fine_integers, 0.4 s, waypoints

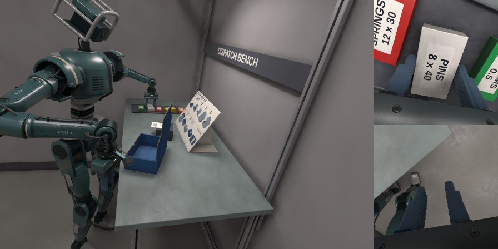R 396 -420 132, -2 -1 -100, 1 -100 1, 26. L 141 627 28, -1 0 -100, -84 -54 1, 53. Base. Camera 719 -916 648, -14 90 -41, 97 22 14
39567,-41979,13168,31318,201,-286,2636,14080,62736,2814,27540,-14957,-77,5320,0,0,0

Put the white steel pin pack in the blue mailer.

39571,-41981,13164,31316,201,-288,2636,14089,62740,3420,27542,-14959,-77,4377,1,0,-2
